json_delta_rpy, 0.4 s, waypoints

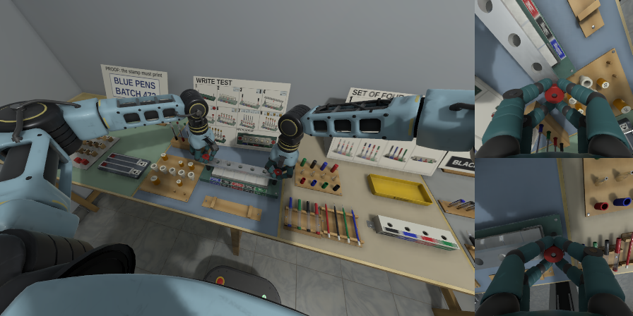R 480 -35 101, 0 0 -100, -18 -98 0, 0, tips 19 -7 130, 19 8 130, -19 9 130, -19 -9 130. L 479 242 103, 0 0 -100, -82 58 0, 6, tips 19 12 130, 19 -10 130, -19 -3 130, -19 8 130. Base. Head 15 50. Camera 129 22 568, 62 17 -77, 26 -97 0

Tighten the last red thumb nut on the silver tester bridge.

{"right": {"rotation": {"roll": 0.0, "pitch": -0.4, "yaw": 5.6}, "grip": 0.18, "thumb": {"thumb_x": -0.8, "thumb_y": -11.7, "thumb_z": 1.5}, "index": {"index_x": 0.0, "index_y": 11.4, "index_z": 1.0}, "middle": {"middle_x": 0.0, "middle_y": 9.5, "middle_z": 0.9}, "ring": {"ring_x": 0.0, "ring_y": -10.0, "ring_z": 0.9}}, "left": {"position": {"x": -0.3, "y": -0.9, "z": 0.4}, "rotation": {"roll": -0.3, "pitch": -0.2, "yaw": 5.6}, "grip": 0.18, "thumb": {"thumb_x": 0.1, "thumb_y": 6.6, "thumb_z": 1.4}, "index": {"index_x": 0.0, "index_y": -8.6, "index_z": 0.2}, "middle": {"middle_x": 0.0, "middle_y": -15.7, "middle_z": 1.1}, "ring": {"ring_x": 0.0, "ring_y": 10.5, "ring_z": 0.8}}, "base": {"forward": 0.0, "left": -0.7, "turn_left": 0.0}, "head": {"pan": 0.0, "tilt": -0.1}}
